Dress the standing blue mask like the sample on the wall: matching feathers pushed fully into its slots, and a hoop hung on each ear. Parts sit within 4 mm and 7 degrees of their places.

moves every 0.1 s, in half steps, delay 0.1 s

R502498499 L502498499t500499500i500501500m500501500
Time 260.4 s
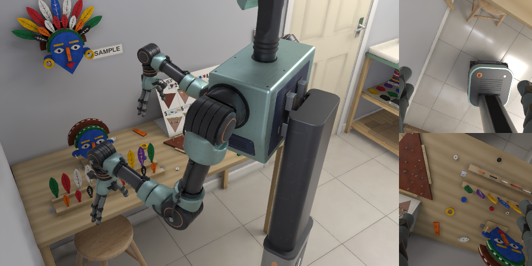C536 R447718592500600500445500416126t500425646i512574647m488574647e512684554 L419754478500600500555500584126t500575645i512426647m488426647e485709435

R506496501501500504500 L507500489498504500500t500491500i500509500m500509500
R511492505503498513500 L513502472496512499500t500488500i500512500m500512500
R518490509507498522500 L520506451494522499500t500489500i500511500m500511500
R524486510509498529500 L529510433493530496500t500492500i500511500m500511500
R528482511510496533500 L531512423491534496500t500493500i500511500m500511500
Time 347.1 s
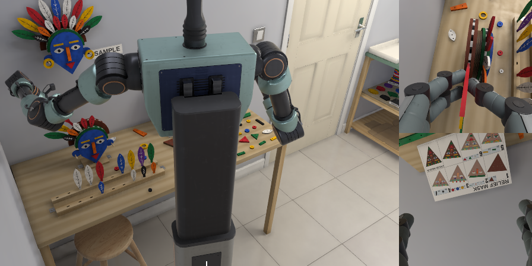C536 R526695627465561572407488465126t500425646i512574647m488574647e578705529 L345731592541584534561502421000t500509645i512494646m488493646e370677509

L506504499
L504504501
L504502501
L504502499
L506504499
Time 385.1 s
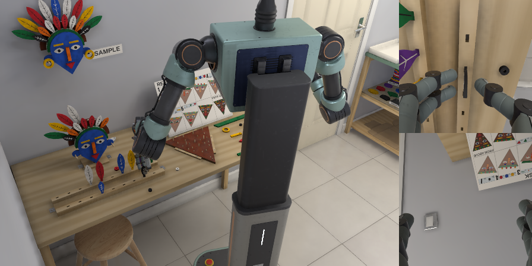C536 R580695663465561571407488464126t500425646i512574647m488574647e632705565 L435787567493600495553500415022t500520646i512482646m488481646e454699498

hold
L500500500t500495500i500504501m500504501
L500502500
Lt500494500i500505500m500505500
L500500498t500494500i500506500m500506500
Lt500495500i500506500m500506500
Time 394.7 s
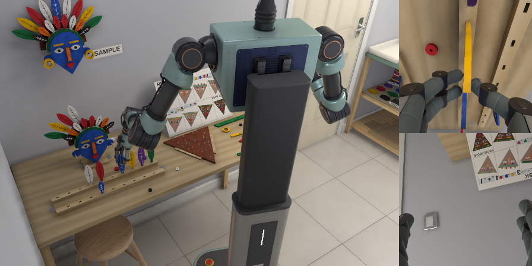C536 R579695663465561571407488464126t500425646i512574647m488574647e632705565 L409782573471594482553500415005t500512645i512490647m488490647e449700512

L502494499t500496500i500505500m500505500
L502478499t500497499i500503499m500503499
L500458500t500489495i500509496m500508496
L490444508t500482490i500514492m500514492
L478436515t500480489i500515492m500515492
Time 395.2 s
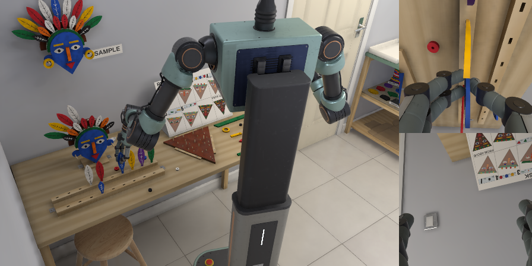C536 R579695663465561571407488464126t500425646i512574647m488574647e632705565 L409777574471594482553500415000t500510646i512493647m488493647e447699511

L465422524t500480489i500516492m500516492
L456412528m500515493
L452406529
L452404529
L452402529
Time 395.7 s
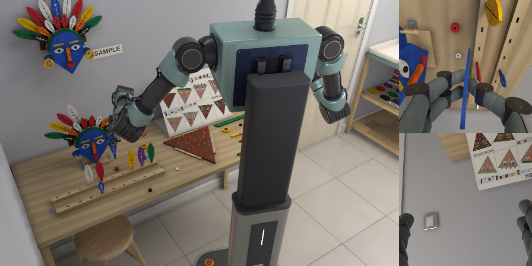C536 R579695663465561571407488464126t500425646i512574647m488574647e632705565 L398754581471594482553500415000t500509645i512494646m488493646e431687515

L455404526
L450402527500500502500
L450406527
L446406528
L445412530
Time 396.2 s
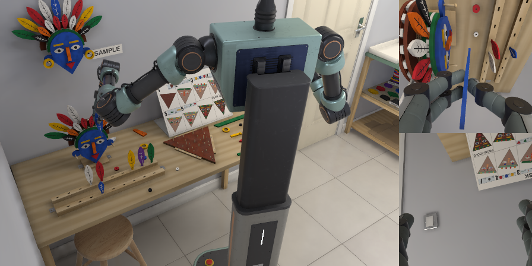C536 R579695663465561571407488464126t500425646i512574647m488574647e632705565 L384729589470594482553500415000t500509645i512494646m488493646e420676523

L444428536503502503500
L442446544505502503500
L451486548505502503500
L461518550507504504500
L476538539
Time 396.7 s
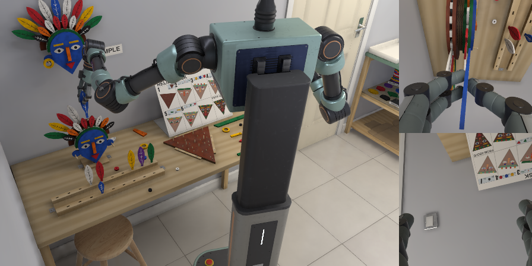C536 R579695663465561571407488464126t500425646i512574647m488574647e632705565 L370717600469594485552504415000t500509645i512494646m488493646e422676539

L488536524505502505500
L498522510
hold
hold
hold
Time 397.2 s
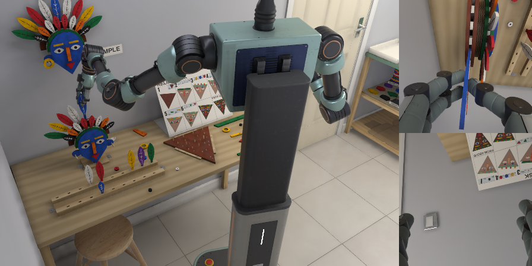C536 R579695663465561571407488464126t500425646i512574647m488574647e632705564 L367723605467594488551507414000t500509645i512494646m488493646e424678543

hold
hold
hold
hold
L505496497
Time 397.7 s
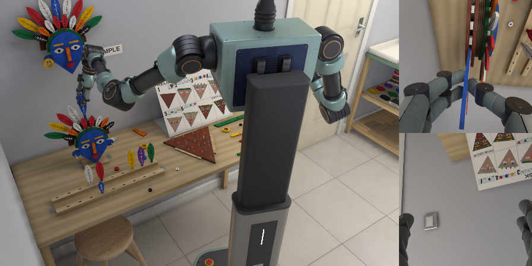C536 R579695663465561571407488464126t500425646i512574647m488574647e632705565 L367723605467594488551507414000t500509645i512494646m488493646e424678543

hold
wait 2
L502500499
L503504497
L503504497
L501504496
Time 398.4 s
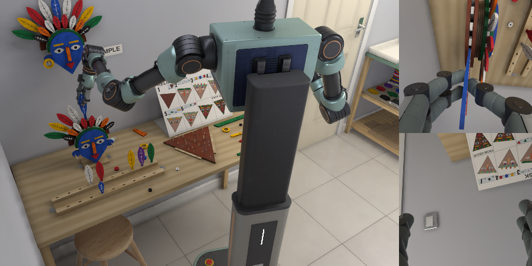C536 R579695663465561571407488464126t500425646i512574647m488574647e632705565 L367724605467594488551507414000t500509645i512494646m488493646e424679542

L502502499
L502504499
L502504499
L502506499
L503504497
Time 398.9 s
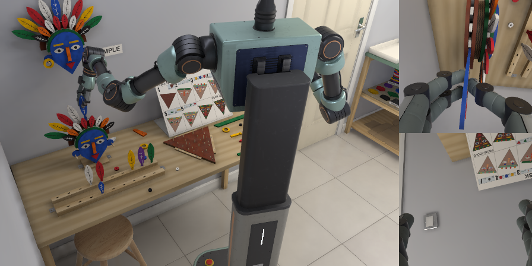C536 R579695663465561571407488464126t500425646i512574647m488574647e632705565 L367726605467594488551507414000t500509644i512494646m488493646e425679542

hold
hold
hold
L500496498
L500490498
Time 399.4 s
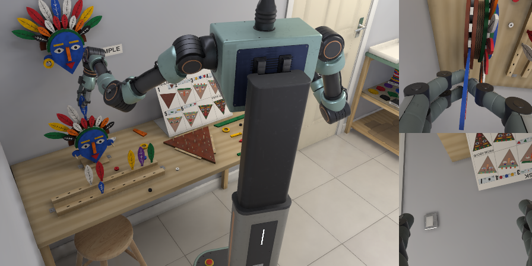C536 R579695663465561571407488464126t500425646i512574647m488574647e632705565 L367726605467594488551507414000t500509644i512494646m488493646e425679542

L500490498
hold
L503498497
L502502499
L502506499
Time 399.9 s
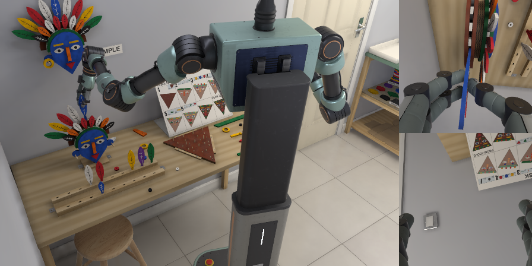C536 R579695663465561571407488464126t500425646i512574647m488574647e632705565 L367725605467594488551507414000t500509644i512494646m488493646e425679542

L502506499
hold
L500504498
hold
hold
L501492496
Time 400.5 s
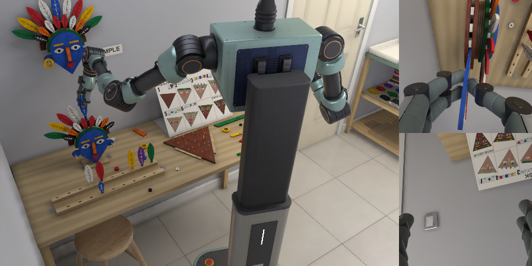C536 R580695663465561571407488464126t500425646i512574647m488574647e632705565 L367726605467594489551508414000t500509644i512494646m488493646e425679543

L501484496
L500484498
hold
hold
hold
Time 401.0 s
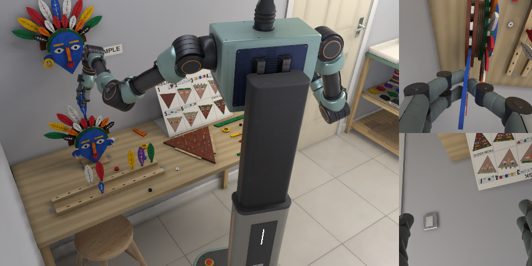C536 R579695663465561571407488464126t500425646i512574647m488574647e632705565 L367724605467594488551507414000t500509644i512494646m488493646e424678542

hold
L502500499
L502502499
L502504499
L500504498
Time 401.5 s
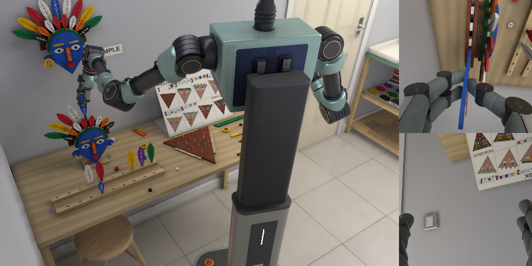C536 R579695663465561571407488464126t500425646i512574647m488574647e632705565 L367724605467594488551507414000t500509644i512494646m488493646e425679543

L502504499
L502504499
L503506497
hold
hold
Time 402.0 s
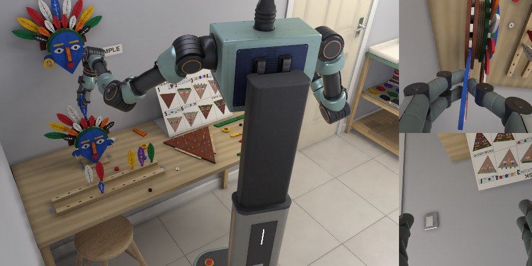C536 R580695663465561571407488464126t500425646i512574647m488574647e632705565 L367726605467594489551507414000t500509644i512494646m488493646e425679543

hold
hold
L500496498
L500488498
hold
hold
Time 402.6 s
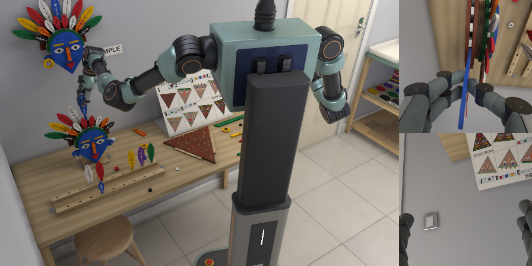C536 R579695663465561571407488464126t500425646i512574647m488574647e632705565 L367725605467594488551507414000t500509644i512494646m488493646e425679543

L503500497
L503502497
L502506499
L502506499
L502504499
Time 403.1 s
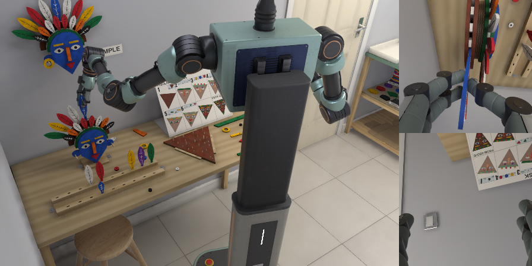C536 R579695663465561571407488464126t500425646i512574647m488574647e632705565 L367726605467594488551507414000t500509644i512494646m488493646e425679543

hold
hold
hold
L500492498
L500482498
L500484498
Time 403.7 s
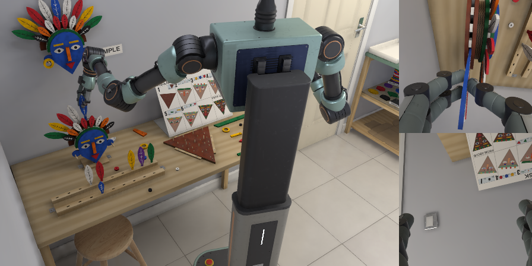C536 R579695663465561571407488464126t500425646i512574647m488574647e632705565 L367725605467594488551507414000t500509644i512494646m488493646e425679543

L503490497
hold
Lt500482490i500517491m500516492
L502498499
L502500499
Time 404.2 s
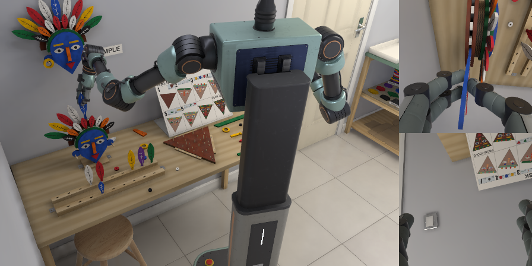C536 R579695663465561571407488464126t500425646i512574647m488574647e632705565 L367723605467594488551507414000t500509644i512494646m488493646e424678543

L502502500
L502502499
L502502499
L503504497
L503504497
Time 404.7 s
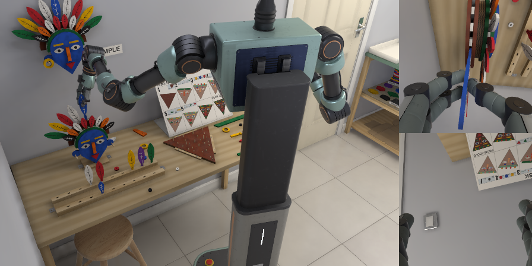C536 R579695663465561571407488464126t500425646i512574647m488574647e632705565 L367725606467594488551507414000t500509644i512494646m488493646e425679543

L500506498
L500506498
hold
hold
hold
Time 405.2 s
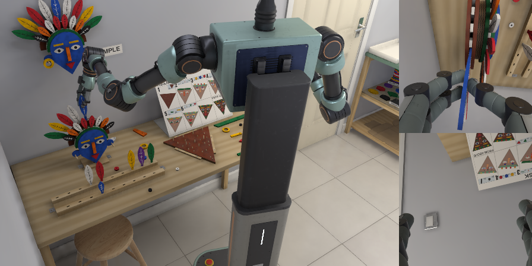C536 R580695663465561571407488464126t500425646i512574647m488574647e632705565 L367726605467594488551507414000t500509644i512494646m488493646e425679543

L502496499
L502490499
L500490498
hold
L503498497
